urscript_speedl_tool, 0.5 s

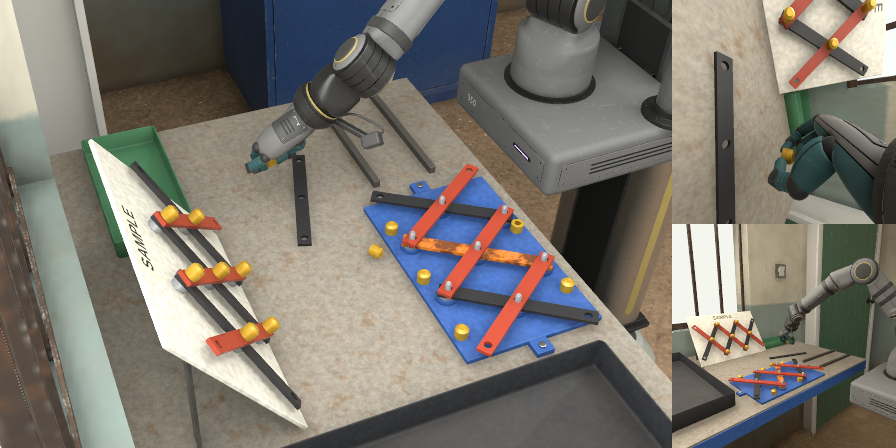R -81 785 1012, -24 86 45, -84 5 -54, 4, tips 14 27 88, 15 50 92, 5 37 53. Base. Camera 830, 1 66 75, 100 -2 0

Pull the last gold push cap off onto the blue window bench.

speedl(in_tool([-0.010, 0.021, 0.098, 0.09, -0.27, 0.22]), a=5)
rq_move(255)
set_thumb([0.000, 0.002, -0.001])
set_index([0.001, -0.002, -0.001])
set_middle([0.000, 0.000, 0.000])
set_base([0.000, 0.000, 0.000])
